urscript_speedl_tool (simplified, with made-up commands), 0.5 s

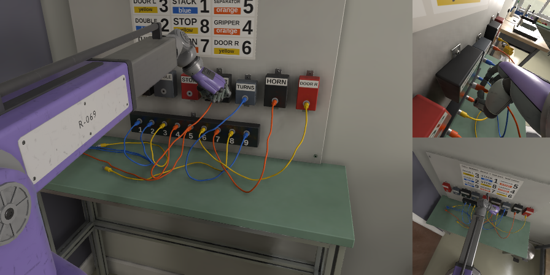R 23 355 1030, 1 93 36, 96 9 -26, 0, tips 17 36 104, 20 59 104, 7 32 70, -8 29 64, -17 31 56. Base. Camera 1367, 0 42 91, 100 1 0

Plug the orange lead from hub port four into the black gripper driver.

speedl(in_tool([0.000, 0.001, 0.000, 0.00, 0.00, 0.00]), a=5)
rq_move(255)
set_thumb([0.003, 0.015, -0.009])
set_index([0.002, -0.012, -0.011])
set_middle([0.000, 0.000, 0.000])
set_ring([0.000, 0.000, 0.000])
set_little([0.000, 0.000, 0.000])
set_base([0.000, 0.000, 0.000])
